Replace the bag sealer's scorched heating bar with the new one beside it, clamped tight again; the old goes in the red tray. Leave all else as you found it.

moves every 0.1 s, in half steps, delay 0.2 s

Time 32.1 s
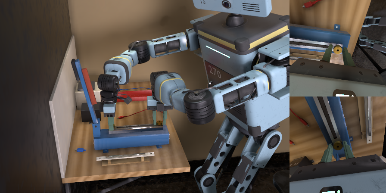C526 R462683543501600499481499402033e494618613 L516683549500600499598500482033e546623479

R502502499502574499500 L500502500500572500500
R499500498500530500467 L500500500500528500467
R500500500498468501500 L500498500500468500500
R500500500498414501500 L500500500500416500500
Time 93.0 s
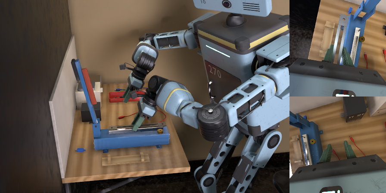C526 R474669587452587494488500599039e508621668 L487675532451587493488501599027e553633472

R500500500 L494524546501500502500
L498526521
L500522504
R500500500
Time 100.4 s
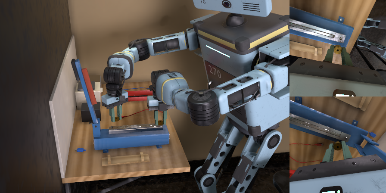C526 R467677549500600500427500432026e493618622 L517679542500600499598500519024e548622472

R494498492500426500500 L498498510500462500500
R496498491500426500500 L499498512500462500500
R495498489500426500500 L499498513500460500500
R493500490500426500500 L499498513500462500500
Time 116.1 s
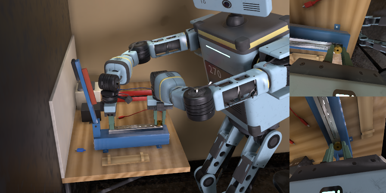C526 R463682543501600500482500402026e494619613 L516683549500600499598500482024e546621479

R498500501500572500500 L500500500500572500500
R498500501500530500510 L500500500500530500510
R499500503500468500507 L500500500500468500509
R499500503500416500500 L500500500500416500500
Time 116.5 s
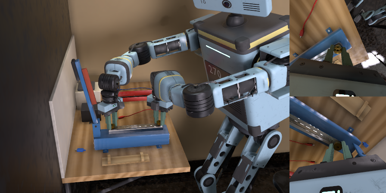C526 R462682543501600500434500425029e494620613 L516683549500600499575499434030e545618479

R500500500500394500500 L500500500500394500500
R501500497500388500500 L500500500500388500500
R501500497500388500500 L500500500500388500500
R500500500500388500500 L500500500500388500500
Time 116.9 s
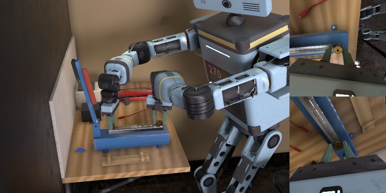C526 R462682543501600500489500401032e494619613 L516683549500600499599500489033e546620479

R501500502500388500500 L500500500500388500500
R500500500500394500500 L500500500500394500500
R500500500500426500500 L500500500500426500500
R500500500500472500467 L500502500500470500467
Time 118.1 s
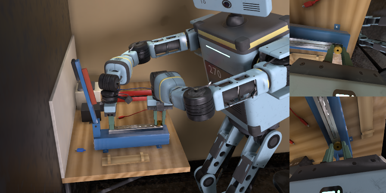C526 R462682543500600500482500402026e494620613 L516683549500600499598500482024e546621479

R498500501500572500500 L500500500500572500500
R498500501500528500510 L500500500500530500510
R499500503500468500507 L500500500500468500509
R499500503500416500500 L500500500500416500500
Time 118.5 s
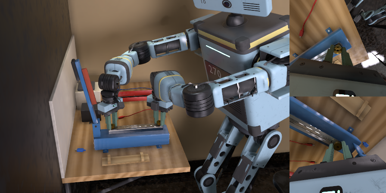C526 R462682543501600500435500424026e494619613 L516683549500600499576499435026e545618479

R500500500500392500500 L500500500500392500500
R502500499500388500500 L500498500501388502500
R502500499500390500500 L500500500501388502500
R500500500500390500500 L500500500500390500500
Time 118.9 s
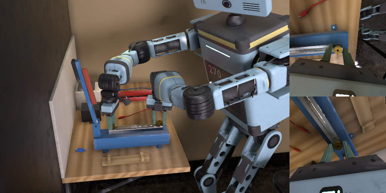C526 R462682543500600500500500400033e494618613 L516683549500600499600500500033e546621479

R500500500500388500500 L500500500500388500500
R500500500502394499500 L500500500500394500500
R500500500502426499500 L500500500500426500500
R500500500500470500467 L500500500500470500467
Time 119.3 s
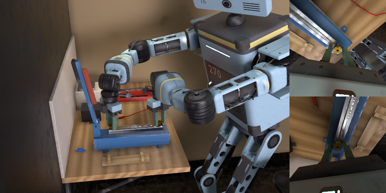C526 R462682543500600500566499425033e494618613 L516683549500600499575501566033e547625479

R500500500500532500500 L500500500500532500500
R500500500500584500500 L500500500500586500500
R500500500500608500500 L500500500500608500500
R500500500500612500500 L500500500500610500500
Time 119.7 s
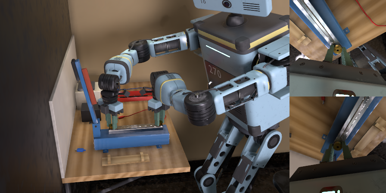C526 R462682543501600500560500420026e494618613 L516683549500600499580501560024e547625479

R498500501501612502500 L500500500500612500500
R498500501501612502500 L500500500500614500500
R498500501501612502500 L500500500500612500500
R498500501501604502500 L500500500500604500500
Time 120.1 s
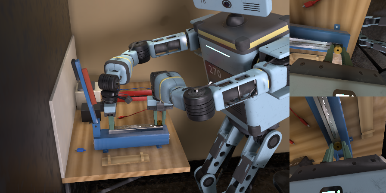C526 R462682543501600500492500400026e494619613 L516683549500600499600500492024e546621479

R498500501501572502500 L501500502500572500500
R498500501500538500500 L501500502500538500500
R499500503500514500500 L500500500500514500500
L500500500500504500500
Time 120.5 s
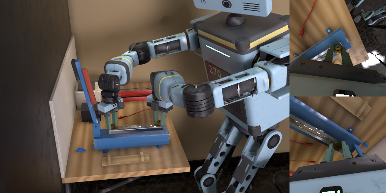C526 R462682543501600500433500426026e494620613 L516683549500600499574499433024e545618479

hold
hold
R499500503500454500510 L500500500500454500510
R499500503500408500507 L500500500500406500509
R500500500500390500500 L500500500500390500500
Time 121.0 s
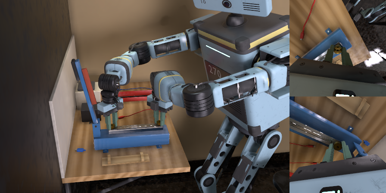C526 R462682543501600500432500427026e494620613 L516683549500600499573499431024e545618479

R501500497500388500500 L500500500500388500500
R501500497500388500500 L500500500500388500500
R500500500500388500500 L500500500500388500500
R500500500500388500500 L500500500500388500500
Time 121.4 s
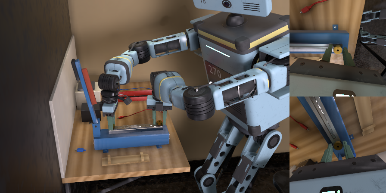C526 R462682543500600500499500400033e494619613 L516683549500600499600500500033e546621479

R500500500500394500500 L500500500500396500500
R500500500500428500500 L500500500498428501500
R500500500502470499467 L500500500500470500467
R500500500500532500500 L500500500500532500500
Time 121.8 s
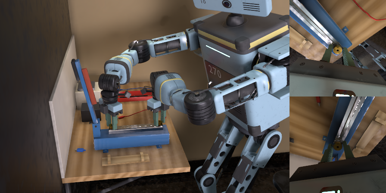C526 R462682543500600500577500436033e494617613 L516683549500600499564501577033e547626479

R500500500500584500500 L500500500500584500500
R500500500500608500500 L500500500500608500500
R500500500500612500500 L500500500500612500500
R500500500500612500500 L500500500500612500500
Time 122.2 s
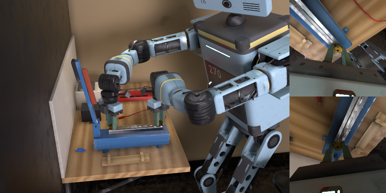C526 R462682543500600500560500420026e494618613 L516683549500600499579500561024e547625479

R500500500500612500500 L500500500500612500500
R500500500501612502500 L500500500500612500500
R500500500501606502500 L500500500500606500500
R500500500500572500500 L500500500500572500500
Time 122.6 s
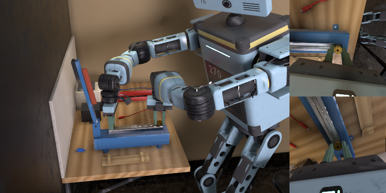C526 R462682543501600500471500404025e494619613 L516683549500600499596500471024e545620479

R500500500500528500510 L500500500500530500510
R500500500500468500507 L500500500500468500509
R500500500500416500500 L500500500500416500500
R500498500500392500500 L500500500500392500500
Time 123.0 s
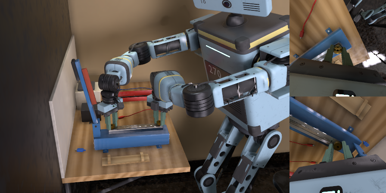C526 R462682543500600500434500425035e494620613 L516683549500600499575499434032e545618479

R500498500499388498500 L500500500500388500500
R501500502499390498500 L500500500500388500500
R501502502500390500500 L500500500498388501500
R500500500500388500500 L500500500498390501500
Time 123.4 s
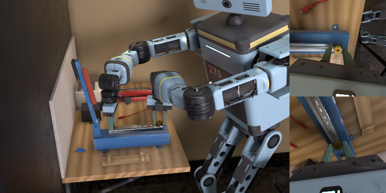C526 R462682543501600500510500401032e494618613 L516683549500600499599500510033e546622479

R499500498500394500500 L500500500500396500500
R500500500500426500500 L499500498500426500500
R500500500500470500467 L500502500500470500467
R498500501500532500500 L500500500500532500500
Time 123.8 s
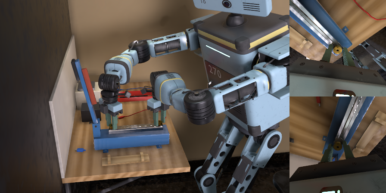C526 R462682543500600500577499436032e494618613 L516683549500600499564501577033e547626479

R498500501500584500500 L500500500500584500500
R500500500500608500500 L500500500500608500500
R500500500500612500500 L500500500500612500500
R500500500500612500500 L500500500500612500500
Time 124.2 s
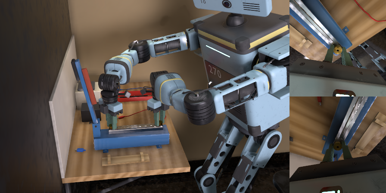C526 R462682543500600500561499421025e494618613 L516684549500600499580501561024e547624479

R500500500500612500500 L500500500500610500500
R498500501500612500500 L500500500500610500500
R498500501500604500500 L500500500500606500500
R498500501500572500500 L500500500500574500500
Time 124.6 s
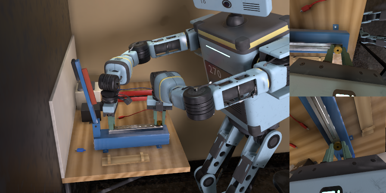C526 R462682543500600500471500404025e494620613 L516684549500600499596500472024e545620479

R498500501500530500510 L500500500500530500510
R499500503502468499508 L500500500500468500509
R501500502502416499500 L500500500500416500500
R502500499500392500500 L500500500500392500500
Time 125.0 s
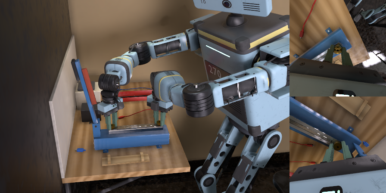C526 R462682543500600500437500423035e494620613 L516684549500600499577499437033e545619479

R501500497500388500500 L500500500500388500500
R500500500500390500500 L500500500500388500500
R500500500500390500500 L500500500500390500500
R500500500499388498500 L500500500500390500500
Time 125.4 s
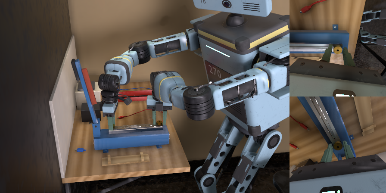C526 R462682543500600500510500401033e494619613 L516684549500600499599500510033e546622479

R500500500499394498500 L500500500500394500500
R500500500500426500500 L500500500498426501500
R500500500500470500467 L500500500500470500467
R500500500500534500500 L500500500500532500500
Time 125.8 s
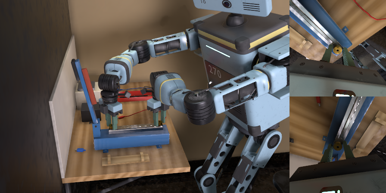C526 R462682543501600500577499437033e494618613 L516684549500600499563501577033e547626479

R500500500500584500500 L500500500500584500500
R500500500500606500500 L500500500500608500500
R500500500501612502500 L500500500500612500500
R500500500501612502500 L500500500500612500500
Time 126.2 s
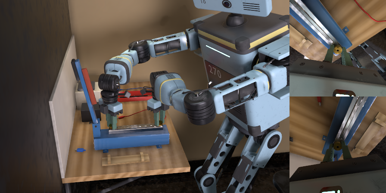C526 R462682543501600500552499415024e494618613 L516684549500600499585500552024e546623479

R498500501500612500500 L500500500500612500500
R498500501500612500500 L500500500500612500500
R498500501500606500500 L500500500500606500500
R498500501500574500500 L500500500500574500500
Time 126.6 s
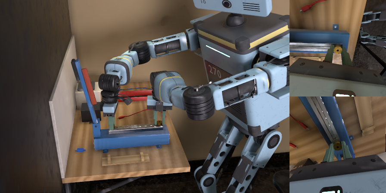C526 R462682543500600500472500404024e494620613 L516684549500600499596500472024e545619479

R498500501500530500510 L500500500500530500510
R499500503500468500509 L500500500500468500509
R500500500500416500500 L500500500500416500500
R502500499500392500500 L500500500500392500500
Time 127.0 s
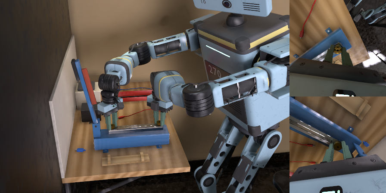C526 R462682543500600500434500425032e495620613 L516684549500600499575499434030e545618479

R502500499500388500500 L500500500500388500500
R500500500500388500500 L500500500500388500500
R500500500500388500500 L500500500500388500500
R500500500502388499500 L500500500501388502500
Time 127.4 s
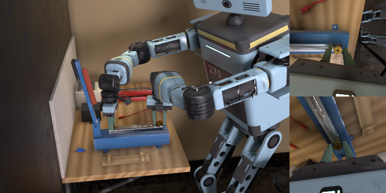C526 R462682543500600500510500400033e494619613 L516684549500600499600500510033e546622479

R500500500502396499500 L500500500500396500500
R500500500500428500500 L499500498500426500500
R500500500500470500467 L500500500500470500467
R500500500500532500500 L500500500498532501500
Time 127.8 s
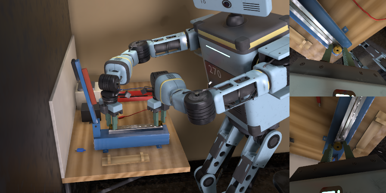C526 R462682543500600500577500436033e494618613 L516683549500600499564500577033e547626479

R500500500500584500500 L500500500498584501500
R500500500500608500500 L500500500500608500500
R500500500500612500500 L500500500500612500500
R500500500500612500500 L500500500500612500500
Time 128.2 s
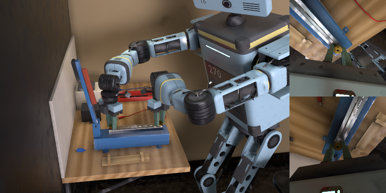C526 R462682543500600500560500420024e494618613 L516684549500600499579501561024e547624479

R498500501500612500500 L500500500500612500500
R498500501501612502500 L500500500500612500500
R498500501501606502500 L501500502500606500500
R498500501500572500500e499496503 L501500502500574500500
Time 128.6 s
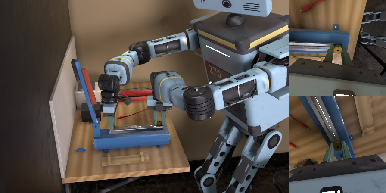C526 R462682543501600500471500404024e494620613 L516684549500600499596500472024e545619479

R498500501500536500500 L501500502500536500500
R498500501501514502500 L500500500500514500500
hold
hold
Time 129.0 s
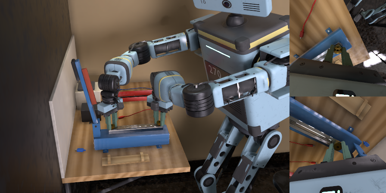C526 R462682543501600500432501427024e494620613 L516684549500600499574500432024e545618479

R499500503500454500510 L501500502500454500510
R499500503500408500509 L501500502500406500509
R500500500500388500500 L500500500500388500500
R502500499500388500500 L499500498500388500500
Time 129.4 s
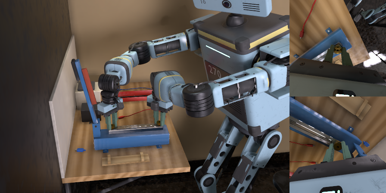C526 R462682543501600500450500414034e494619613 L516684549500600499587500450032e545620479

R502500499500388500500 L500500500500390500500
R500500500500388500500 L500500500500390500500
R500500500500388500500 L500500500500388500500
R500500500500396500500 L500500500500394500500
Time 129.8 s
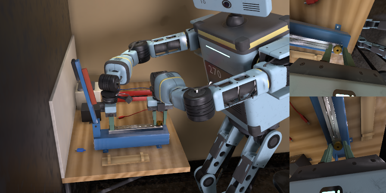C526 R462682543500600500531500405033e494618613 L516684549500600499595500530033e546623479

R500500500500428500500 L499500498500428500500
R500500500500470500467 L500500500500472500467
R500500500500534500500 L500500500500532500500
R500500500500586500500 L500500500500584500500
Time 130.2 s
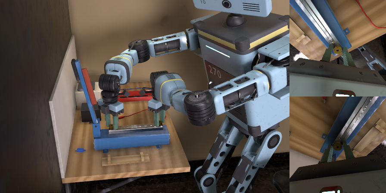C526 R462682543500600500581500442033e494617613 L516684549500600499559500581033e547626479

R500500500500608500500 L500500500500608500500
R500500500500612500500 L500500500500612500500
R498500501500610500500 L500500500500612500500
R498500501500612500500 L500500500500612500500
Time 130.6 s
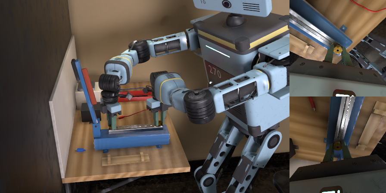C526 R462682543500600500533500406024e494618613 L516684549500600499594500533024e546622479

R498500501500612500500 L500500500500612500500
R498500501500604500500 L500500500500604500500
R498500501500574500500 L500500500500572500500
R498500501500530500510 L500500500500530500510
